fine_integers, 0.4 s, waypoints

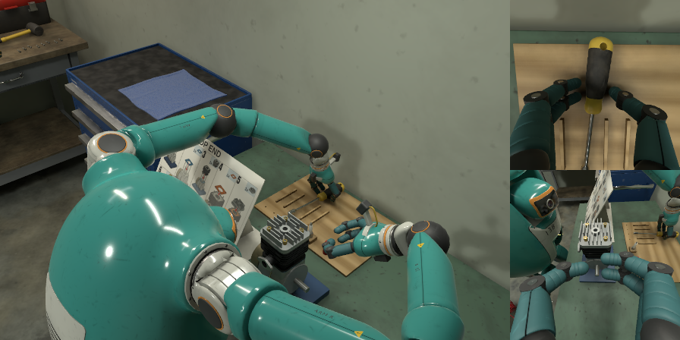R 319 -217 287, -7 83 -56, 100 7 -1, 16, tips 0 -17 129, 12 16 130, -12 16 131. L 674 94 29, 32 1 -95, -3 -100 -2, 40, tips 0 29 145, 12 -28 147, -12 -28 146. Base. Camera -285 -659 1017, 52 61 -60, 76 -65 0
31906,-21691,28734,-15645,-16706,-8181,1553,0,-1694,12922,1151,1552,13030,-1151,1586,13054,67352,9440,2899,-30883,509,-5053,3970,0,2923,14534,1152,-2760,14673,-1152,-2753,14600,0,0,0

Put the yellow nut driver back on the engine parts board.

31938,-21676,28764,-15644,-16707,-8182,1567,0,-1770,12933,1151,1586,13019,-1151,1596,13047,67335,9419,3423,-30888,511,-5052,4446,0,3053,14527,1151,-2937,14674,-1151,-3386,14731,-2,-2,0
